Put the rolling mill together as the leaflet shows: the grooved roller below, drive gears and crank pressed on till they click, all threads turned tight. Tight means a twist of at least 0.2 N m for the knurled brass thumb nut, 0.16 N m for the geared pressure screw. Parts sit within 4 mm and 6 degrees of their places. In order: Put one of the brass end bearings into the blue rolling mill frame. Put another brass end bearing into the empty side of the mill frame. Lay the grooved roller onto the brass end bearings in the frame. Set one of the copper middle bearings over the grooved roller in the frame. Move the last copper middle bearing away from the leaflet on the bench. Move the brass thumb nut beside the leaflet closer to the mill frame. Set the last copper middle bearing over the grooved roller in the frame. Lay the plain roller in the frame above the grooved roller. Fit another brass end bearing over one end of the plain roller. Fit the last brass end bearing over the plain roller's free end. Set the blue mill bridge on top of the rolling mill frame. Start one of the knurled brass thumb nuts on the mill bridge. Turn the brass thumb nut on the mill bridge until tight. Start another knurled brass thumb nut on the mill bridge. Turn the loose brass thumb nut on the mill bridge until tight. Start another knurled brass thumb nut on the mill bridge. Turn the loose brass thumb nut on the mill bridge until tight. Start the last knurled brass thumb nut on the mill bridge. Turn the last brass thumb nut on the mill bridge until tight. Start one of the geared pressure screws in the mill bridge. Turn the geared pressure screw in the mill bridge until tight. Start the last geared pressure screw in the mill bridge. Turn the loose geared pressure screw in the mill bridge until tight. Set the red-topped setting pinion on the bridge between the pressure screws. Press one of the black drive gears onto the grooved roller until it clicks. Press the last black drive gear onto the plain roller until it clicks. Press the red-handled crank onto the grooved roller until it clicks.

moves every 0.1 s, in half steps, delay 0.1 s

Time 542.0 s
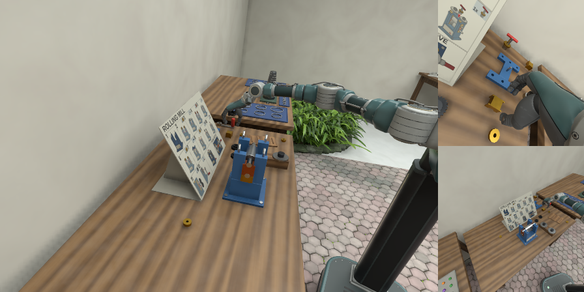C528 R530623545500600503405499531048t515515624i523578625m506579626r490540566l479539560e625563498

hold
R498518494t500502500i500499500m500498499
R495536491t500510499i500495500m500494499r500501499l500500499
R494546490t500503500i500498500m500498500r500501500l501500500
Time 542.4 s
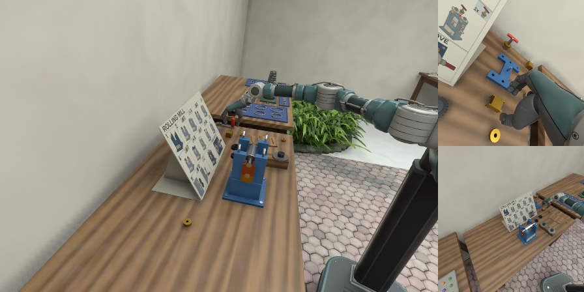C528 R530626545500600503405499531046t515516624i523578625m506578625r490540566l479539560e624565497

R496542493t501511498i500494499m500494499r500501498l500500498
R500536494t500496500i501501500m500502500r500500501l500500501
R502530496
R502516496l500500501
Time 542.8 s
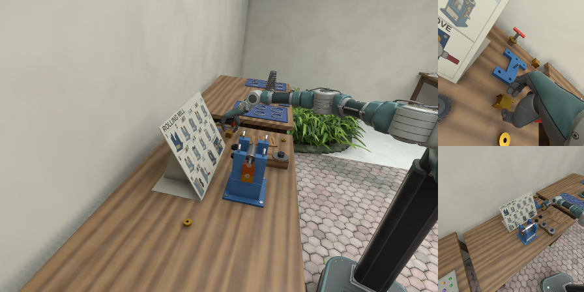C528 R528633544500600503405499531034t516524623i523573625m506573625r490541565l479539558e622569496

R502504496i500501500
hold
hold
Rt500503500i500497500m500498500
Rt500508500i500492500m500492500
